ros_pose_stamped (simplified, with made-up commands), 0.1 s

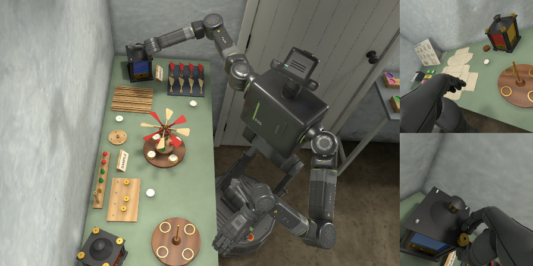R 73 -779 177, -7 -9 -99, -60 -79 12, 34, tips 15 23 124, 23 71 125, 6 71 126, -10 42 60, -21 39 54. L 483 203 287, 0 0 -100, -100 0 0, 96, tips 15 12 123, 21 -106 124, 4 -106 125, -13 -107 122, -28 -104 102. Base. Camera 939 374 1521, -45 -37 -81, -74 67 10
right_pose: {position: {x: 0.0730, y: -0.7787, z: 0.1766}, orientation: {x: 0.946, y: -0.318, z: -0.016, w: 0.056}}
right_gripper: {position: 0.0336}
right_thumb: {thumb_x: 0.0146, thumb_y: 0.0225, thumb_z: 0.1242}
right_index: {index_x: 0.0234, index_y: 0.0712, index_z: 0.1252}
right_middle: {middle_x: 0.0061, middle_y: 0.0710, middle_z: 0.1255}
right_ring: {ring_x: -0.0101, ring_y: 0.0417, ring_z: 0.0597}
right_little: {little_x: -0.0213, little_y: 0.0390, little_z: 0.0541}
left_pose: {position: {x: 0.4830, y: 0.2029, z: 0.2868}, orientation: {x: 0.707, y: -0.707, z: 0.000, w: 0.000}}
left_gripper: {position: 0.0960}
left_thumb: {thumb_x: 0.0151, thumb_y: 0.0120, thumb_z: 0.1231}
left_index: {index_x: 0.0211, index_y: -0.1057, index_z: 0.1242}
left_middle: {middle_x: 0.0040, middle_y: -0.1062, middle_z: 0.1253}
left_ring: {ring_x: -0.0125, ring_y: -0.1069, ring_z: 0.1215}
left_little: {little_x: -0.0281, little_y: -0.1044, little_z: 0.1022}
base: {forward: 0.0000, left: 0.0000, turn_left: 0.000}

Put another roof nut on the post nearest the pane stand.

right_pose: {position: {x: 0.0732, y: -0.7785, z: 0.1872}, orientation: {x: 0.946, y: -0.318, z: -0.016, w: 0.056}}
right_gripper: {position: 0.0334}
right_thumb: {thumb_x: 0.0147, thumb_y: 0.0226, thumb_z: 0.1245}
right_index: {index_x: 0.0232, index_y: 0.0707, index_z: 0.1259}
right_middle: {middle_x: 0.0063, middle_y: 0.0712, middle_z: 0.1255}
right_ring: {ring_x: -0.0101, ring_y: 0.0402, ring_z: 0.0645}
right_little: {little_x: -0.0217, little_y: 0.0392, little_z: 0.0564}
left_pose: {position: {x: 0.4831, y: 0.2029, z: 0.2868}, orientation: {x: 0.707, y: -0.707, z: 0.000, w: 0.000}}
base: {forward: 0.0001, left: 0.0001, turn_left: 0.000}
